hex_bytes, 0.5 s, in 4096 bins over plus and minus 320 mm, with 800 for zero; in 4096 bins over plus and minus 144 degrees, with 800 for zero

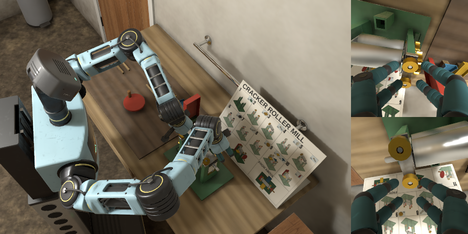R 166 1104 619, 31 94 14, -41 0 91, 35, tips 18 -25 131, 19 26 131, -19 20 129, -19 -20 129. L 34 1105 703, 23 94 25, -73 0 68, 36, tips 19 27 131, 19 -25 131, -19 -20 129, -19 20 129. Base. Camera 2119, 0 82 57, 100 1 0

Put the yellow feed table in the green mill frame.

7DD8037AF800800800B2F8008008008008008008008088048007F98077AB8127747FC8007FAB118008008008008008008007F5804800808804800800800
